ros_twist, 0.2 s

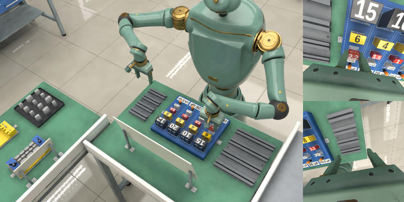R 396 -296 165, 0 0 -100, -6 -100 0, 80. L 446 144 79, -2 0 -100, -5 -100 0, 31. Base. Camera 1229 506 1333, -47 -44 -76, -57 81 -12

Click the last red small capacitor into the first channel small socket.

right_twist: {linear: {x: 0.000, y: 0.000, z: 0.000}, angular: {x: 0.00, y: 0.00, z: 0.00}}
right_gripper: {position: 0.080}
left_twist: {linear: {x: 0.003, y: -0.002, z: -0.028}, angular: {x: 0.00, y: 0.00, z: 0.00}}
left_gripper: {position: 0.000}
cmd_vel: {linear: {x: 0.000, y: 0.000}, angular: {z: 0.00}}
